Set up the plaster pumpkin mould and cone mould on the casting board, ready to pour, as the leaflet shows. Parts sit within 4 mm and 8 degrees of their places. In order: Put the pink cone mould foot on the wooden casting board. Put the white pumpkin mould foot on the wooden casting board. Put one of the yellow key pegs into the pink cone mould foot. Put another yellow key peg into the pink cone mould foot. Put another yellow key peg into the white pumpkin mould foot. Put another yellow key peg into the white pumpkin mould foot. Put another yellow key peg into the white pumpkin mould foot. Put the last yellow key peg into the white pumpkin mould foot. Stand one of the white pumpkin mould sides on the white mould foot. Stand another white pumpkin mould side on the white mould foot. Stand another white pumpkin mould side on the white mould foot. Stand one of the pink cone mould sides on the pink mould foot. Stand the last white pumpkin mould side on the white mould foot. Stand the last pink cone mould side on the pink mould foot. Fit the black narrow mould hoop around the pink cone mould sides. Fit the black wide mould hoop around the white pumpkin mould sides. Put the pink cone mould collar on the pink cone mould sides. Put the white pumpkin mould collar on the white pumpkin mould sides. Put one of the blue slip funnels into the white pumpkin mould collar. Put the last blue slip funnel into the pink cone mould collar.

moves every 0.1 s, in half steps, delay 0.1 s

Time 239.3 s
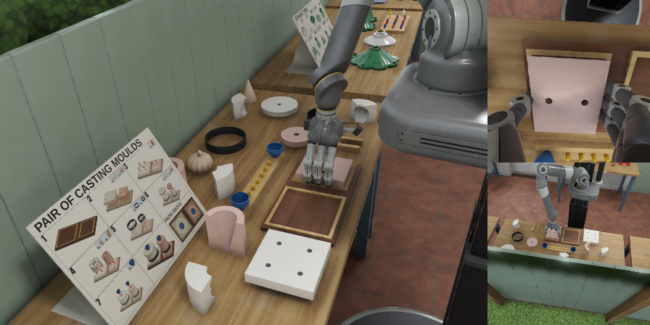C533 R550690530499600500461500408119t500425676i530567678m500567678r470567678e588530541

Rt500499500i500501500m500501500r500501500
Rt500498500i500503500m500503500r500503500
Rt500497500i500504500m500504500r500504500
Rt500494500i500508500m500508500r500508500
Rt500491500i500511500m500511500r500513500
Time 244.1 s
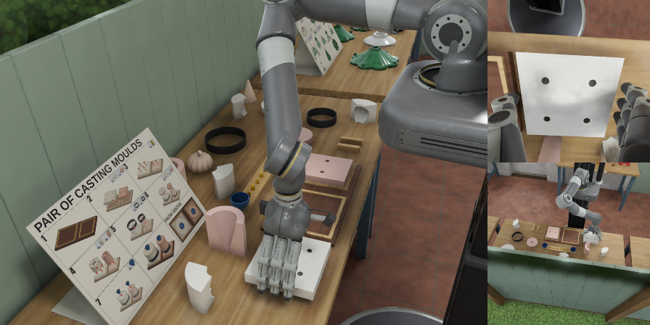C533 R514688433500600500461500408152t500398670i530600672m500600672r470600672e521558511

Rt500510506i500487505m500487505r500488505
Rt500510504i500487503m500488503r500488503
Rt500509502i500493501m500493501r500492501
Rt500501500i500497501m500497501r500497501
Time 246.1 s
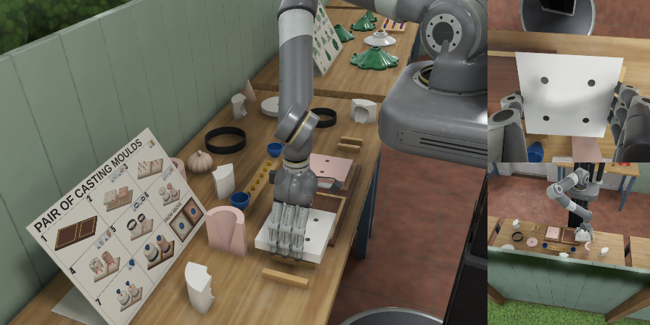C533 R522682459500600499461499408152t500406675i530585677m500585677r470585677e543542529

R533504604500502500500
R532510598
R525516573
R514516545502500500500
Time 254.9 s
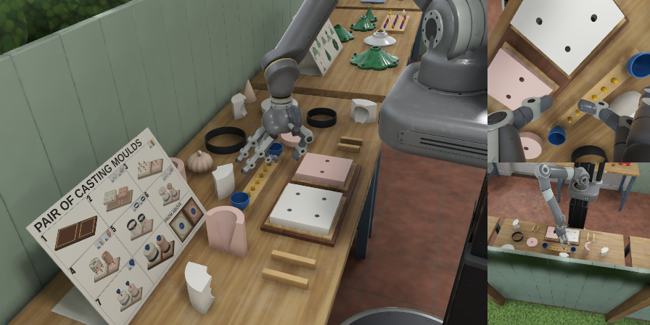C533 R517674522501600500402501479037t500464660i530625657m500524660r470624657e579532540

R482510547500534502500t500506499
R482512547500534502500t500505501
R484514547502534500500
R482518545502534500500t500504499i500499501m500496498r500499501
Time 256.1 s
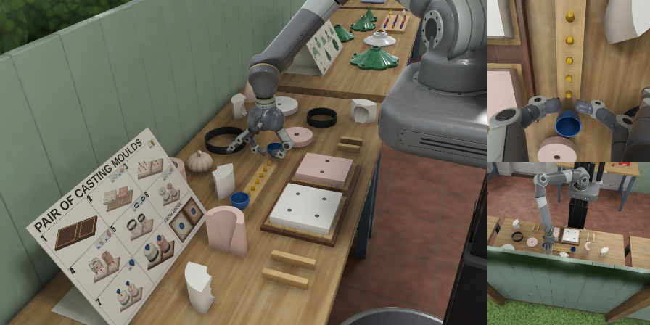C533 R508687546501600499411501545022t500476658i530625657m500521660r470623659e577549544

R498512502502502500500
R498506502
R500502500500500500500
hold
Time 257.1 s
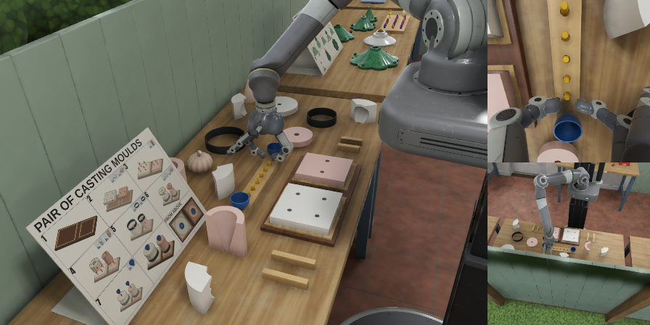C533 R507690547501600500411501546023t500476658i530625657m500521660r470624657e576550544

R500522494500500502500
R502522496
R502518500
R500510500
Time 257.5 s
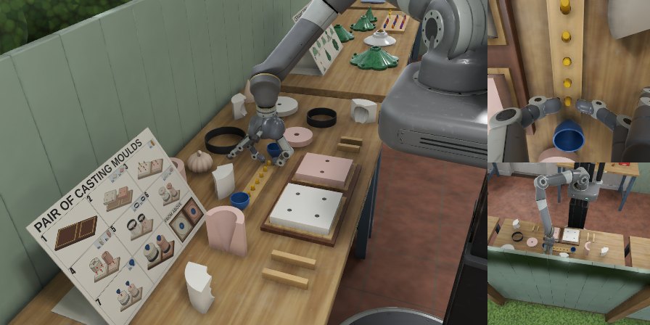C533 R508694546500600500411500546023t500476658i530625657m500521660r470624657e575553545

hold
hold
hold
Rt500506500m500495500
R502500500
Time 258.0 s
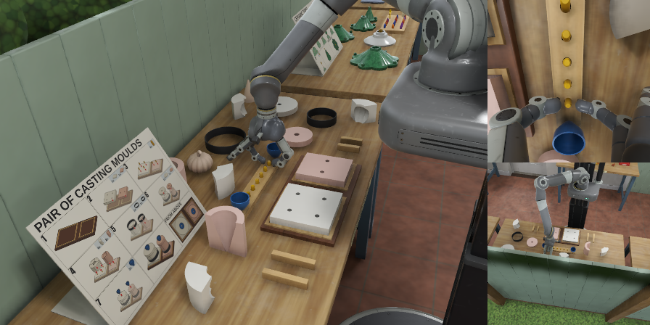C533 R508695546500600500411500546022t500476658i530625657m500521660r470624657e575553545

Rm500495500
Rt500504500m500495500
Rt500503500m500495500
Rt500503500m500495500
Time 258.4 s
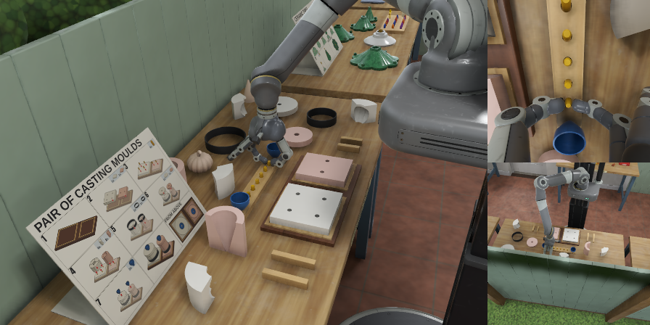C533 R508695546500600500411500546009t500482658i530625657m500514661r470624657e575553545

Rt500500499m500498499
R500502500t500501498i500497502m500496497r500496503
Rt500503497i500493506m500493495r500493506
Ri500493506r500492506
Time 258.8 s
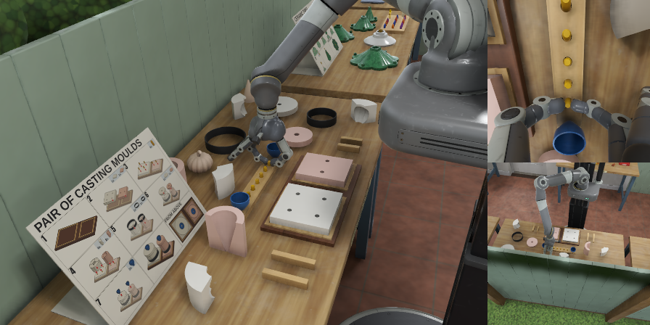C533 R508695546500600500411500546008t500482658i530621660m500513659r470621660e575553545

R500496500t500505498i500492506m500493497r500492506
R504480498i500492506r500492506
R512460497i500492506r500492505
R535442488500498500500i500492505r500492505e540450500
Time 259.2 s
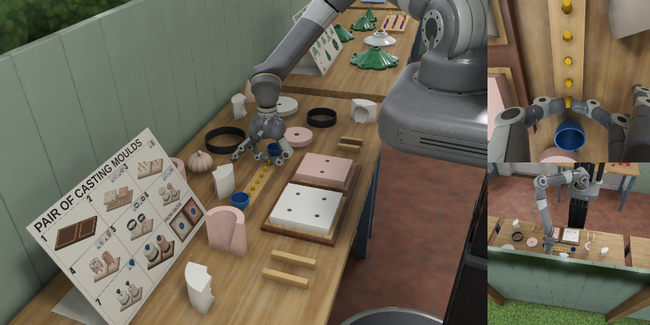C533 R509690546500600500411500546007t500483658i530612667m500513660r470611667e577549545

R559432477498496500500i500492505r500492505
R581430474498496500500r500492505
R595436474500496498500i500494503r500492505
R607458477498496498500i500495503r500492504e581438484
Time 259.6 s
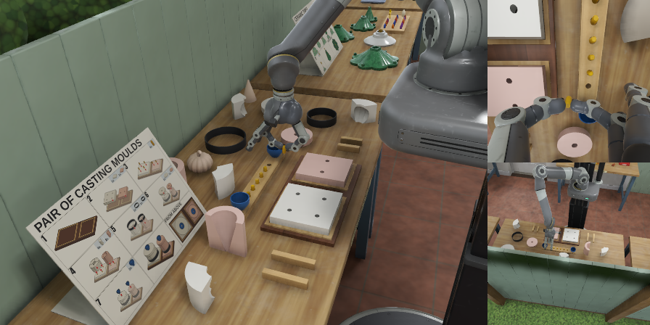C533 R525676540499600501410499543007t500483658i530604672m500513660r470601673e591532542

R615484481498496498500i500495502e585460486
R611518489498496498500i500496502e570488493
R594544496498496498500i500497501r500498501
R562552499i500496502
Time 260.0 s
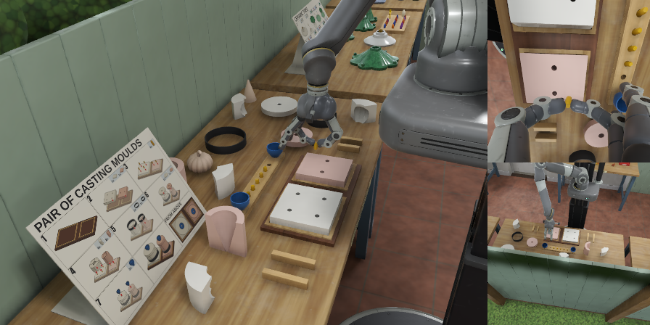C533 R547676538500600500409500541007t500483658i530598675m500513660r470596676e604527540

R532542501500498500500
R514524501
hold
R500500500
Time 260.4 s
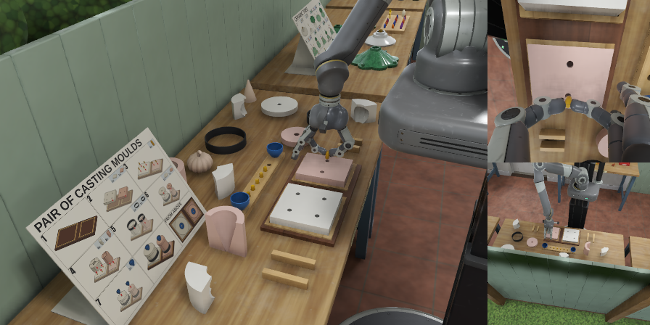C533 R553684538500600500408500540007t500483658i530595677m500513660r470595676e608532542

hold
hold
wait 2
R500502500
R502506500
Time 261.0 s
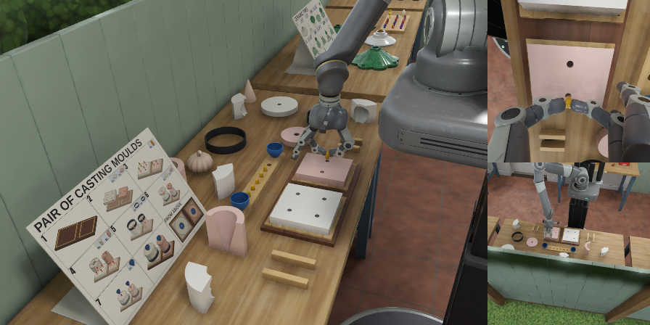C533 R553684538500600500408500540007t500483658i530595677m500513660r470595676e608533542

R502510500
R500512500
R498512500
R498510500
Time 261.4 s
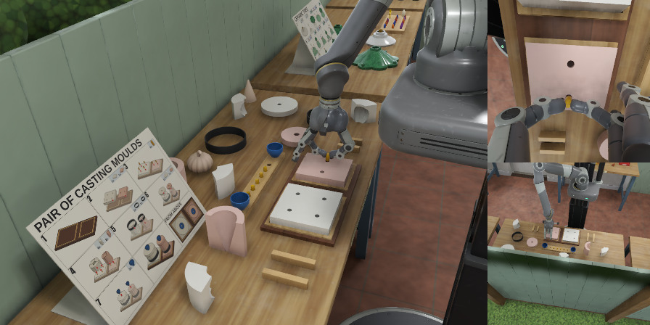C533 R553687538500600500408500539007t500483658i530595677m500513660r470595676e607535543

R500510500
R500512500
R500510500
hold
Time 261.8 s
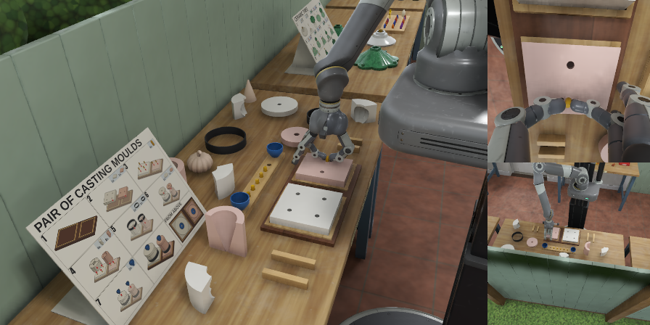C533 R553689538500600500408500540007t500483658i530595677m500513660r470595676e607537543

hold
hold
R500502500t500502499m500496499
Rt500501500m500499500
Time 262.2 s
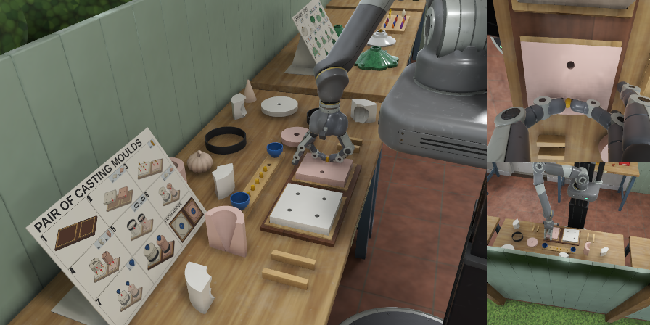C533 R553689538500600500408500540007t500483658i530595677m500513660r470595676e607537543

Rt500499500m500501500
Rt500497500m500503500
Rt500496499m500504499
Rt500493500i500507497m500507499r500507497
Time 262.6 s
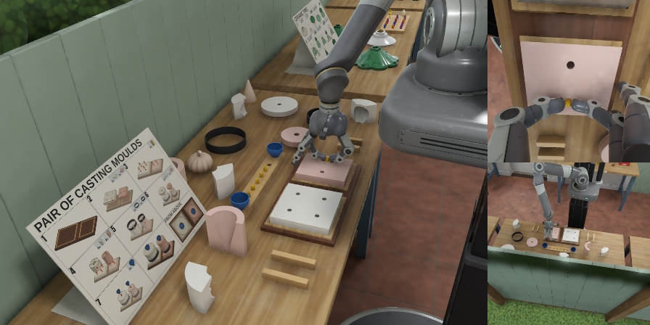C533 R553689538500600500408500540011t500481658i530595677m500515660r470595676e607537543

Rt500496500i500517491m500506500r500517491
Ri500521487r500518489
R500496500i500518488r500515490
R498478500i500513490r500513490
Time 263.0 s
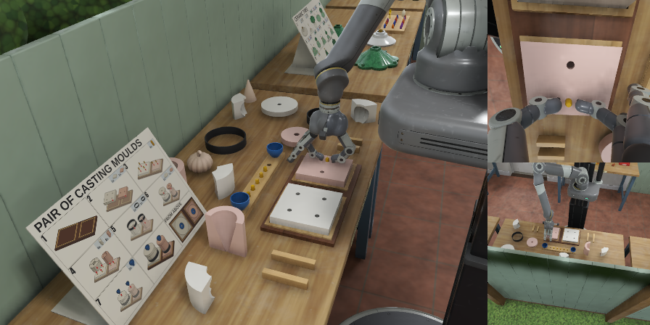C533 R553689538500600500408500540022t500476658i530615665m500521660r470613666e607537543

R494458498i500508493r500511492e509468488
R474444491500502500500i500505496r500507494e497458486
R447442482i500503497e474464489
R411464480500504498500i500505496r500502498e446490502
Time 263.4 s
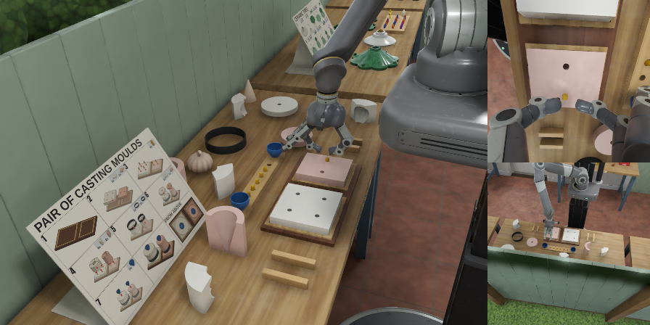C533 R547678536499600500409499540022t500476658i530621660m500521660r470622660e605529541

R385492479500506498500r500505496
R374520488498506500500i500502498
R378536500500504500500r500502498
R389546511500504500500e416568508
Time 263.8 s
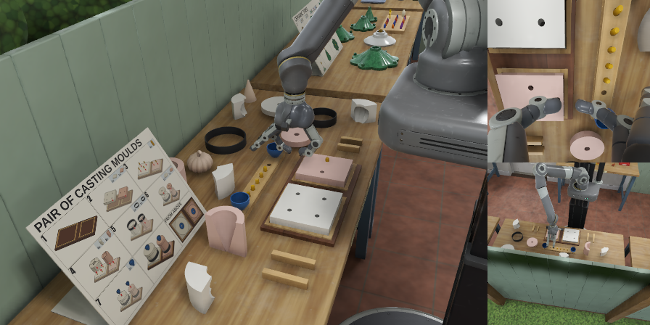C533 R521681534501600500410501544022t500476658i530624657m500521660r470625656e585537543

R401548517500504502500e430572505
R429540521e452556502
R457528518e468534499
R482514509e488516499
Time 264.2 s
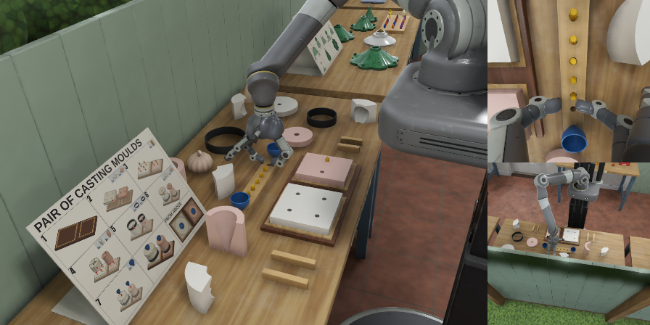C533 R505690537501600499411501546022t500476658i530624657m500521660r470625657e573549544

R496502502502500502500e498504500
Re502498500
hold
hold
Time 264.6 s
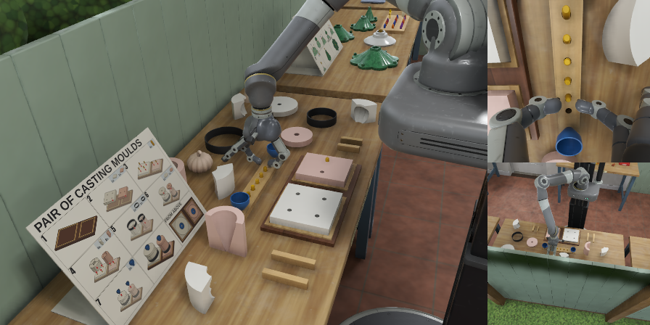C533 R504690538500600500411500546022t500476658i530624657m500521660r470625657e573550544

hold
R500500500
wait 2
R500510500
R502522502
R502522502
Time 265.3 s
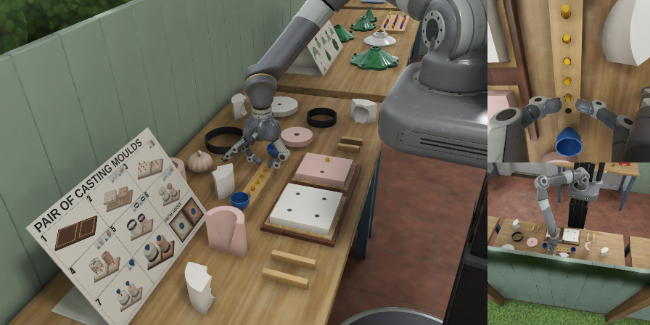C533 R504691538500600500411500546022t500476658i530624657m500521660r470625657e572551544

R500516500
R500508498
hold
R500500500
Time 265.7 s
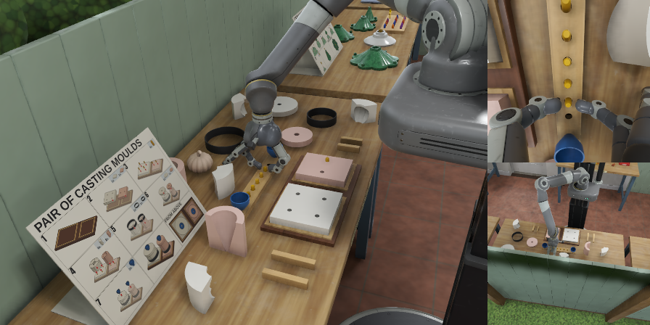C533 R504694538500600500411500546022t500476658i530624657m500521660r470625657e571553544

hold
Rt500504500m500496500
R500502500t500505500m500495500
R500504500t500505500m500495500
Rt500504500m500495500
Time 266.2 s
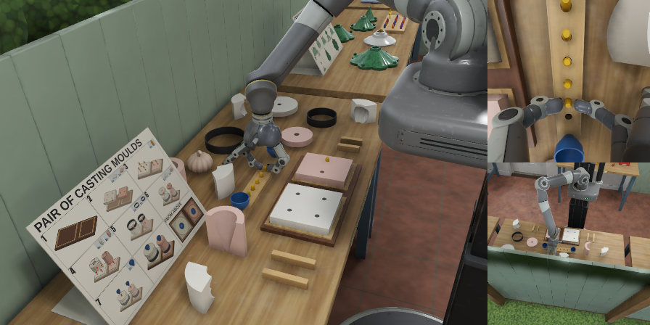C533 R504695538500600500411500546014t500480658i530624657m500517660r470625657e571553544

Rt500503500m500495500
Rt500503500m500495500
Rt500499499m500499499
Rt500501498i500497502m500497497r500497503
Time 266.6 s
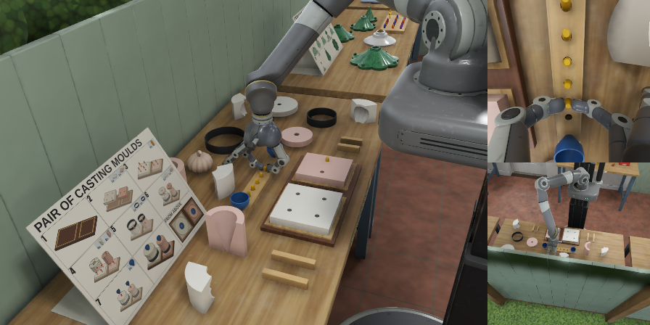C533 R504695538500600500411500546009t500482658i530624657m500514661r470625657e571553544

Rt500503497i500493506m500494496r500493506
Rt500504498i500492506r500493506
Rt500504498i500492506m500494497r500492506
R500496500i500492506m500494498r500492506
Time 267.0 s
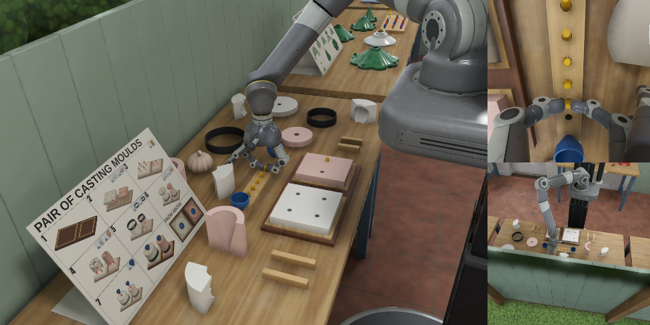C533 R504695538500600500411500546008t500482657i530616664m500513659r470617663e571553544

R500480500i500492505r500492506
R506464498t500504499i500492505r500492505
R527454489i500492505r500492505e530460501
R553452482500498500500t500505498i500492505m500493497r500492505e548452502
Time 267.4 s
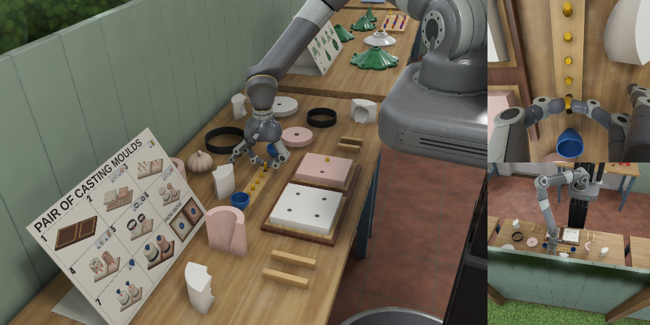C533 R507688537500600500411500546007t500482657i530606670m500513659r470607670e575547544

R577460474500496500500i500492505r500492505e558446501
R594470468500496500500i500492504e564450499
R602482465500496500500
R602490465498496498500
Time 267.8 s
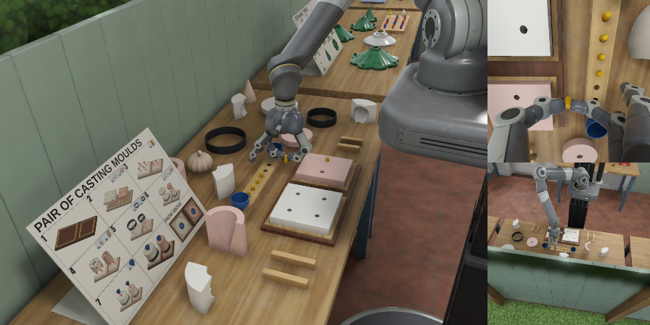C533 R526681530499600501410499543007t500482657i530597675m500513660r470600675e588536543

R598498466498496498500i500497501e554474494
R587506470500496498500e554486498
R565514477e532500499
R537518488500498500500
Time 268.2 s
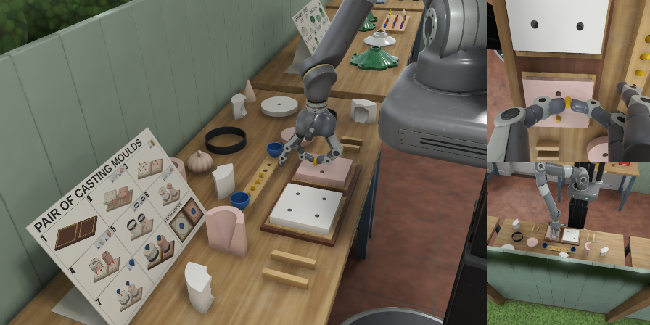C533 R544682524500600501409499541007t500482657i530594676m500513660r470599675e597532543

R516514495
R504504498498500498500
hold
hold
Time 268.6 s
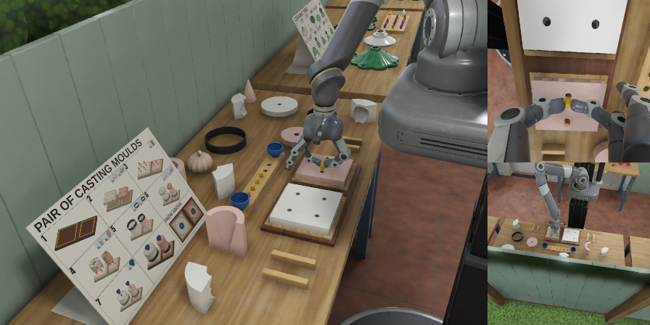C533 R547684523500600500408500540007t500482657i530594676m500513660r470599675e599533543

hold
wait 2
R500502500
R500506500
R498510500
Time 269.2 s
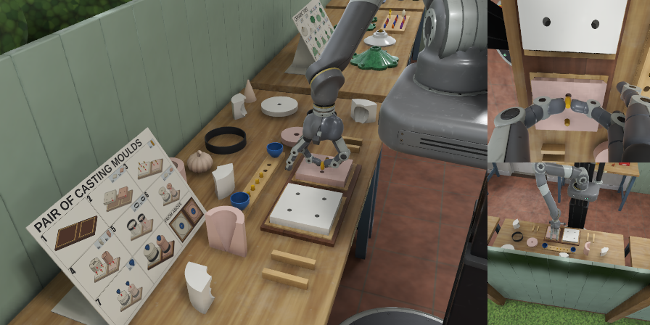C533 R547684523500600500408500540007t500482657i530594676m500513660r470599675e599534543

R498510502
R500510500
R500508500
R500508500
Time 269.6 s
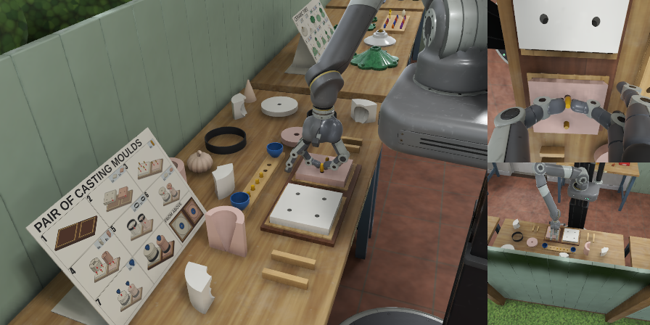C533 R547686523500600500408500540007t500482657i530594676m500513660r470599675e599536544

R500510500
R500510500
R500508500
R500506500
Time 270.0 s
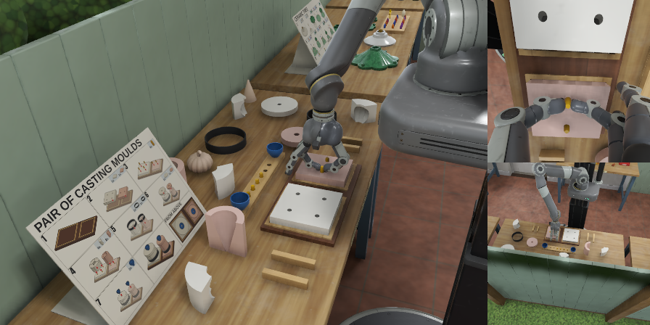C533 R547689523500600500408500540007t500482657i530594676m500513660r470599675e598538544

hold
hold
hold
R500502500t500502499m500496498
Rt500501500m500499500
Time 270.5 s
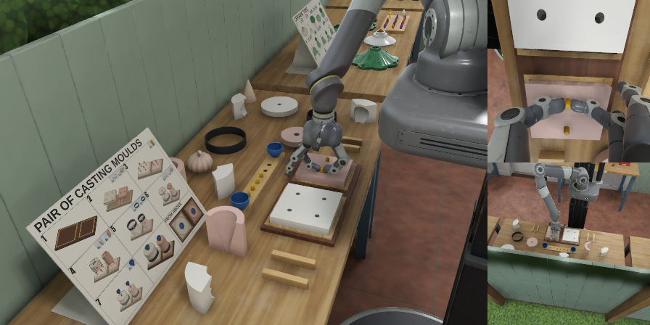C533 R547689523500600500408500540007t500482657i530594676m500513660r470599675e598538544

Rt500498500m500501500
Rt500497500m500503500
Rt500496500m500504500
Rt500494500i500509496m500507500r500507496
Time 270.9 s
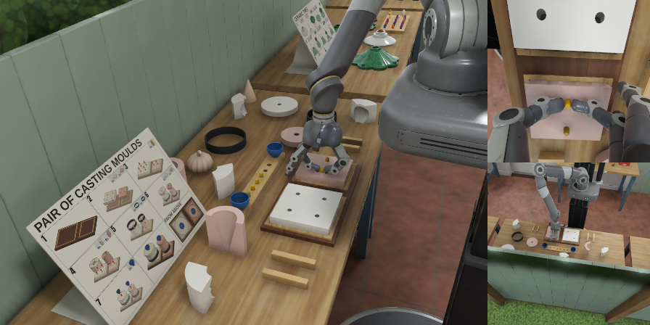C533 R547689523500600500408500540013t500480658i530594676m500515660r470599675e598539544

Ri500519490r500514491
Rt500497500i500520489m500505500r500514491
R500498498i500516489m500502500r500514490
R500484498t500501500i500511491r500513490
